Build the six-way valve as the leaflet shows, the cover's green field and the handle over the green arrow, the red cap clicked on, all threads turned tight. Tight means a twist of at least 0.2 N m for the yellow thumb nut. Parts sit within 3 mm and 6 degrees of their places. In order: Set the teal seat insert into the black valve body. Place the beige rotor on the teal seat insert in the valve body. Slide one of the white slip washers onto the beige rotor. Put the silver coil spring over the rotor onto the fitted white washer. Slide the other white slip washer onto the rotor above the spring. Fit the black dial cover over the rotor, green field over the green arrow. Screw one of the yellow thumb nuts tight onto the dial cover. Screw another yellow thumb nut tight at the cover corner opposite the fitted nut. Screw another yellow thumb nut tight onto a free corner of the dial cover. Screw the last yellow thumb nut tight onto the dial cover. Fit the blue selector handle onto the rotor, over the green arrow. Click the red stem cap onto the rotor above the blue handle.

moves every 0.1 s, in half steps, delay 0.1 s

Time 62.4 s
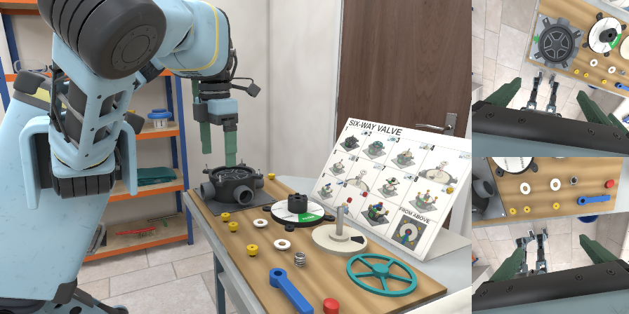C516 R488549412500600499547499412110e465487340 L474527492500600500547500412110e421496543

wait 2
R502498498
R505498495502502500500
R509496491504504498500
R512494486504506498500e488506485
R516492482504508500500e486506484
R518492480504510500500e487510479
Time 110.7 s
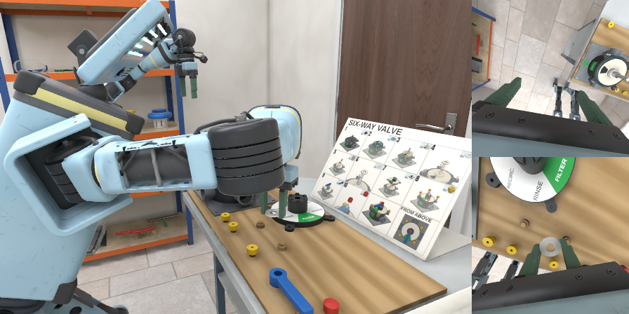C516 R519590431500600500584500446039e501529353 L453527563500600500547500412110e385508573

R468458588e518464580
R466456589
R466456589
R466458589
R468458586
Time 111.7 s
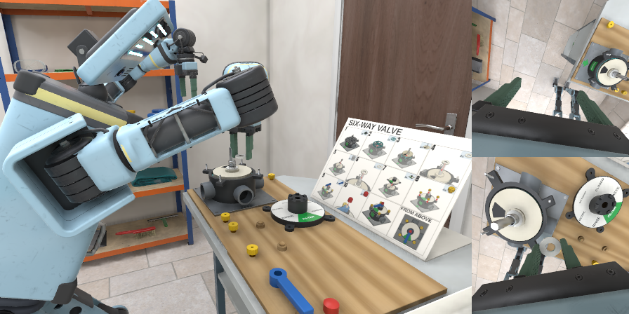C516 R501566480500600500584500446039e504514400 L453527563500600500547500412110e385508573

R468474588e468488588
R473492576e471496574
R479506557
R489508529
hold
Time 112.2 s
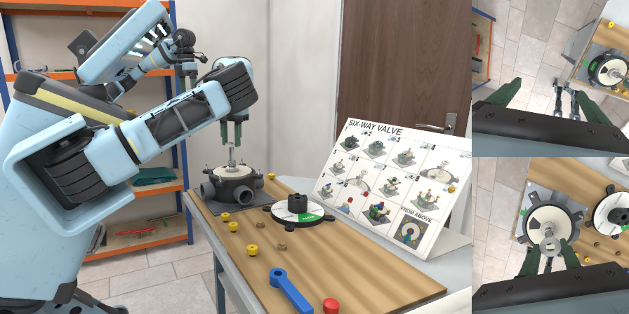C516 R494563500500600500584500446039e496512423 L453527563500600500547500412110e385508573

hold
hold
R500512500
R500522500
R502530498
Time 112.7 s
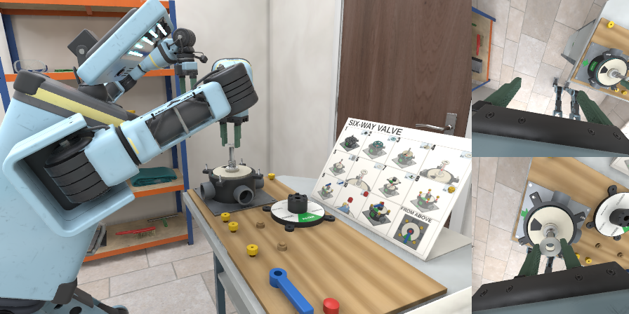C516 R494565500500600500584500446039e496513422 L453527563500600500547500412110e385508573

R502532498
R500542498
R500546498
R502538498
R502524498
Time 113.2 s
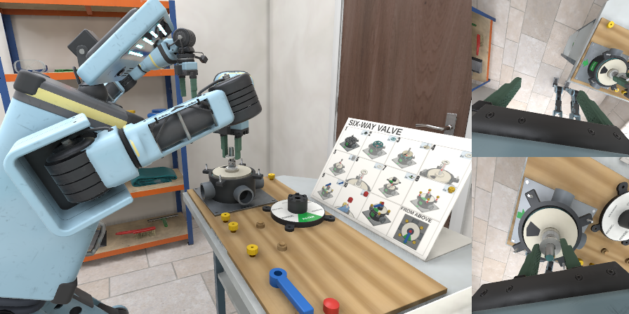C516 R494575500500600501584500446039e499518422 L453527563500600500547500412110e385508573

hold
R500504498
hold
hold
R502500498498500500537
hold
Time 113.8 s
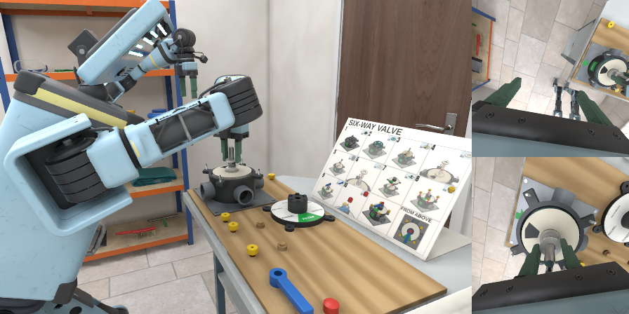C516 R494577500500600500584500446045e499519422 L453527563500600500547500412110e385508573

R500500498500500500500
hold
hold
hold
R500496500
R500474500e494482499
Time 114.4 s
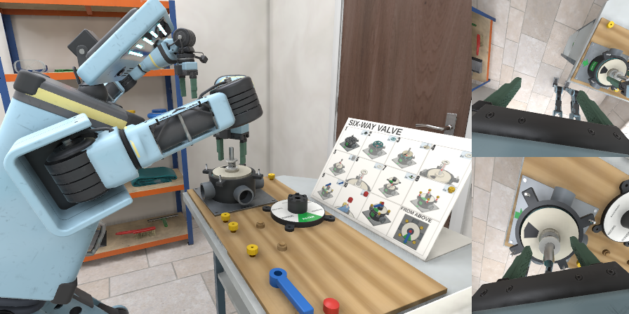C516 R494577500500600500584500446076e499519422 L453527563500600500547500412110e385508573

R502448500e490470497
R515428488e492466487
R533426472e499468472
R559456455
R576494442
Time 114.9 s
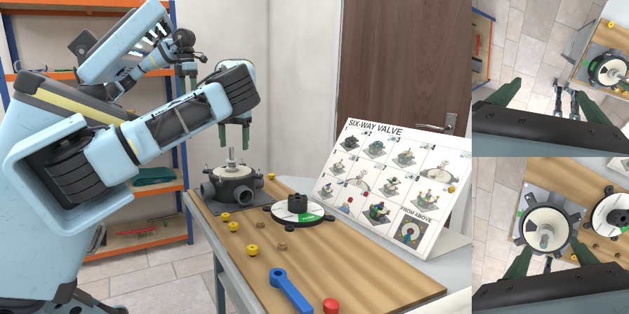C516 R498563497500600500584500446076e497512419 L453527563500600500547500412110e385508573

R581524438
R577542438e527526440
R575550440e524528447
R574550443e521530453
R574554443e517530456
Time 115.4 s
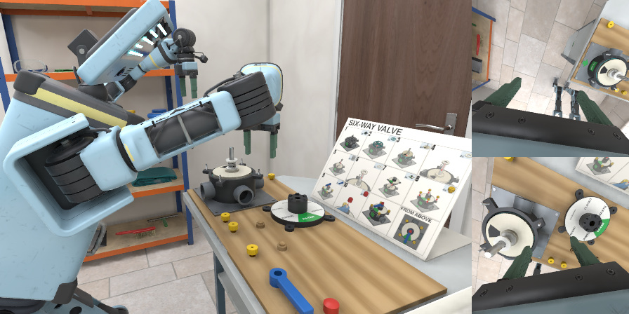C516 R521570479500600500584500446076e506519402 L453527563501600500547500412110e385508573

R574554445e513528458
R572554445
R568554447
R550556460500500498500
R531550476
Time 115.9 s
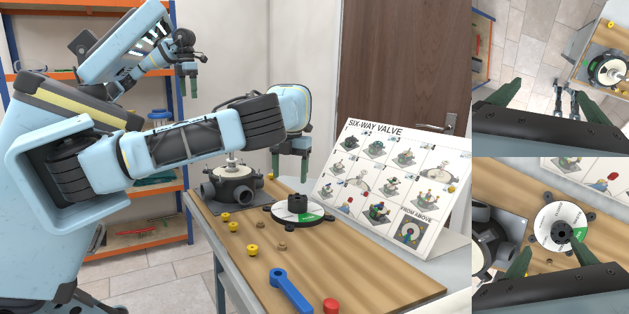C516 R538584465499600500584500446076e508526393 L453527563500600500547500412110e385508573

R515530490
R504508498
hold
hold
R498522500
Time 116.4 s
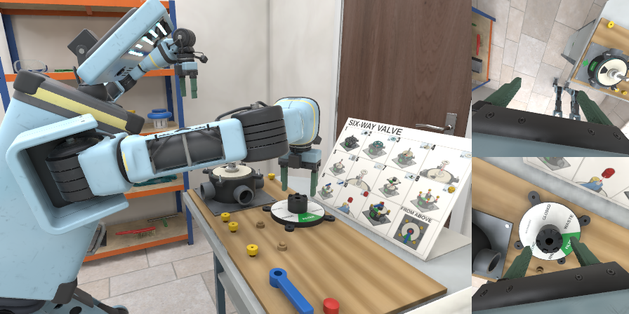C516 R542591461500600500584500446076e509530391 L453527563500600500547500412110e385508573

R498544502
R498552500e502518502
R498546502
R498528500
hold
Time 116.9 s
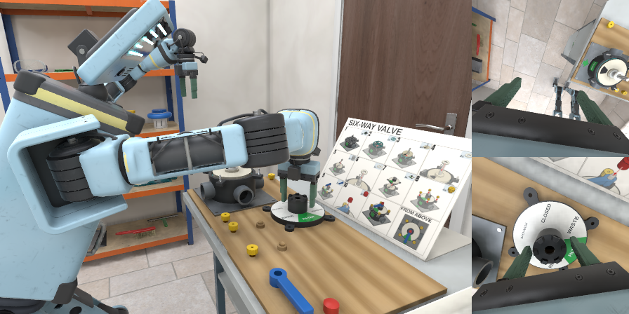C516 R542601461500600500584500446076e510534392 L453527563500600500547500412110e385508573

hold
hold
R500500500500500500460
R500500500500500500460
R500500500500500500460
R500500500500500500460
